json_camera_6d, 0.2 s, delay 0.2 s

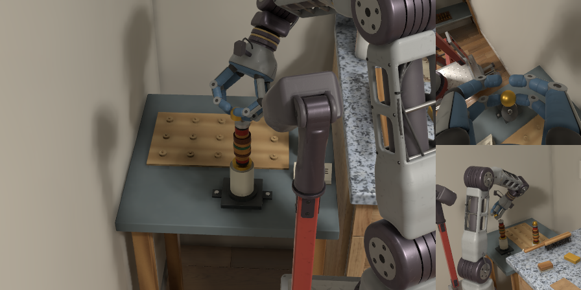R 27 -57 1439, -39 92 1, -82 -36 44, 9, tips 19 -17 129, 18 9 127, -18 18 130, -18 -19 130. Camera 1118, -2 -77 -64
{"arm": {"position": [0.027, -0.057, 1.439], "rotation": [-0.414, -0.163, -0.895, -0.822, -0.356, 0.445], "gripper": 0.009, "thumb": [0.019, -0.017, 0.129], "index": [0.018, 0.009, 0.127], "middle": [-0.018, 0.018, 0.130], "ring": [-0.018, -0.019, 0.130]}}

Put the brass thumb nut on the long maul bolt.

{"arm": {"position": [0.031, -0.063, 1.446], "rotation": [-0.415, -0.163, -0.895, -0.822, -0.355, 0.446], "gripper": 0.009, "thumb": [0.019, -0.016, 0.129], "index": [0.018, 0.008, 0.127], "middle": [-0.018, 0.010, 0.127], "ring": [-0.018, -0.011, 0.127]}}
